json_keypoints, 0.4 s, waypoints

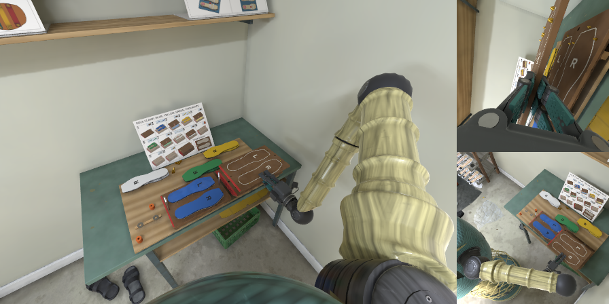R 579 -447 151, 100 9 -2, -2 0 -100, 8. Base. Camera 125 -37 841, 67 -32 -67, -43 -90 0
{"arm": {"points": [459.2, -458.2, 152.8, 578.9, -446.8, 164.4, 578.4, -446.8, 136.7]}, "base": [0.0, 0.0, 0.000]}

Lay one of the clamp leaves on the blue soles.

{"arm": {"points": [474.2, -315.5, 161.2, 593.3, -302.0, 172.8, 593.5, -302.0, 152.8]}}
